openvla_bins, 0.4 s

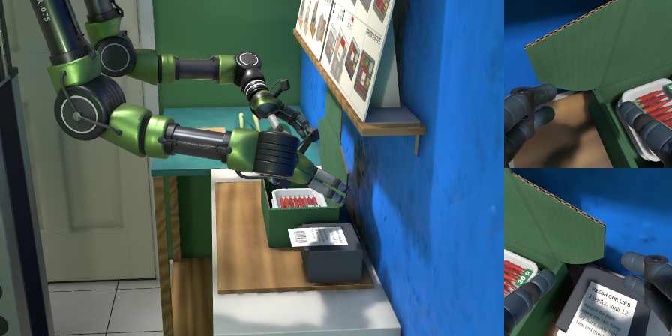R 157 38 1306, 69 37 63, 54 32 -78, 60, tips 0 -38 145, 12 38 146, -12 39 146. L 121 -81 1611, 72 69 -5, -38 34 -86, 57, tips 0 37 146, 12 -36 147, -12 -38 147. Base. Camera 724, 0 -92 -38

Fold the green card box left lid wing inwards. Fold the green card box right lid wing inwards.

149 125 136 128 126 127 96 128 136 127 128 123 128 128 123 128 156 120 140 126 141 125 111 128 129 128 128 130 128 128 130 128 128 128 128
